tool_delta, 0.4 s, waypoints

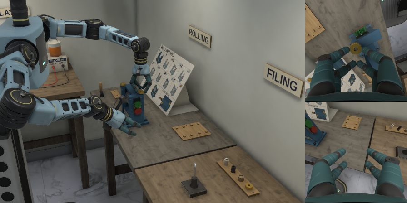R -88 704 1228, 61 64 47, 61 0 -79, 47, tips 19 -31 131, 19 32 131, -19 31 131, -19 -31 131. L -57 694 1583, 0 100 0, -99 0 14, 26, tips 19 20 131, 19 -22 131, -19 -6 127, -19 9 128. Base. Camera 1681, 0 44 90, 100 0 0

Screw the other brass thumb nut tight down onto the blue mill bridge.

R500500500500500500499t500500500i500500500m500500500r500500500 L511518500500500371503t499502500i500499500m500488502r500510502 B500500500
